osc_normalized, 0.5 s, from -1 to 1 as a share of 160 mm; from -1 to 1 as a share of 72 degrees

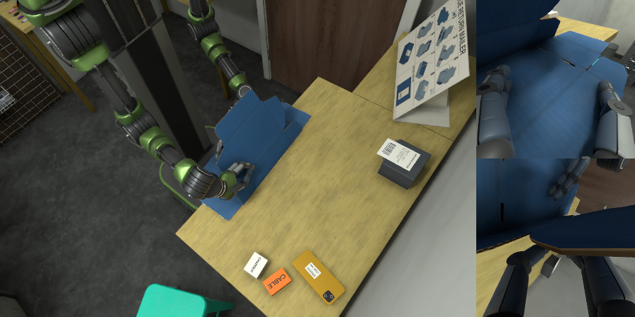R 505 -99 918, -2 90 -45, -42 39 82, 0, tips 0 -4 145, 12 5 147, -12 4 146. L 390 -48 836, 67 -66 -34, -72 -69 -8, 126, tips 0 76 145, 12 -74 147, -12 -75 146. Base. Camera 931 -440 1913, -42 30 -86, 75 64 -14

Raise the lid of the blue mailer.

[-0.048, 0.050, -0.181, -0.177, -0.099, 0.069, 1.00, 0.000, 0.000, 0.000, 0.000, 0.000, 0.000, 0.000, 0.000, 0.000, 0.000, -0.002, 0.001, 0.000, 0.000, 0.000, -1.00, 0.000, 0.000, 0.000, 0.000, 0.000, 0.000, 0.000, 0.005, 0.008, 0.000, 0.000, 0.000]
